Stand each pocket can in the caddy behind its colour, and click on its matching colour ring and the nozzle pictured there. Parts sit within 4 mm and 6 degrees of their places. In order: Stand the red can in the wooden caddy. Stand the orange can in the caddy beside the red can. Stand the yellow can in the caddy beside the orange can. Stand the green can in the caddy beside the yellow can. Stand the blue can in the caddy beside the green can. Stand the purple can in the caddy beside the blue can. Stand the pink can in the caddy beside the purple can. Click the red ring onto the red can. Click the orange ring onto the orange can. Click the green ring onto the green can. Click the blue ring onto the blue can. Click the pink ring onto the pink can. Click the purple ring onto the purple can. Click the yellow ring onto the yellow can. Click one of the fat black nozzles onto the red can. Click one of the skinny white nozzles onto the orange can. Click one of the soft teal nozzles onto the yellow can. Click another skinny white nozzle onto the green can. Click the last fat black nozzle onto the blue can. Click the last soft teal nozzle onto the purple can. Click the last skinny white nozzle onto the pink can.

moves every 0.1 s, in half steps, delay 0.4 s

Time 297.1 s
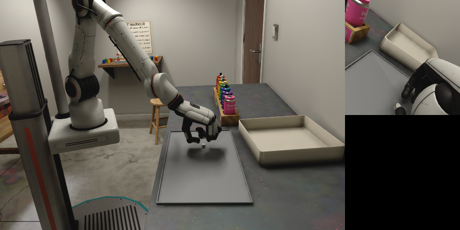C521 R524628490509600500599491496010t524544655i525589656m509562605r486557594l470556585e424493527

hold
R500498504
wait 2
R499500502
hold
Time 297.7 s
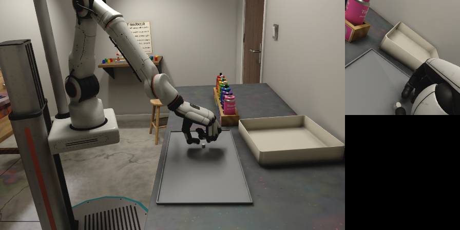C521 R524628490509600500600491496010t524544655i525589656m509562605r486557594l470556585e424493526

hold
R500506500
R501516498
R501520498
R500516500
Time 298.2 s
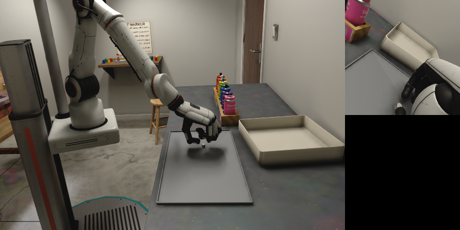C521 R524628491509600500600491496010t524544655i525589656m509562605r486557594l470556585e424493527

R500510500
R500510500
hold
hold
